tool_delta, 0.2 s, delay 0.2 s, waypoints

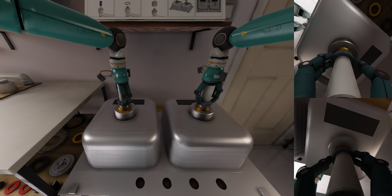R 263 227 381, 0 100 -1, 95 0 32, 49, tips 0 -33 145, 12 33 146, -12 33 146. L -109 229 384, -1 100 0, -53 -1 85, 48, tips 0 33 145, 12 -31 146, -12 -33 147. Base. Head 0 30. Camera 268, 0 50 87, 100 0 0

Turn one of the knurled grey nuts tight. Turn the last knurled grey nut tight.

R501501500499501604486t500522494i500483496m500483496 L495497500500500604485t500477493i500516496m500518496 B500500500 E499499
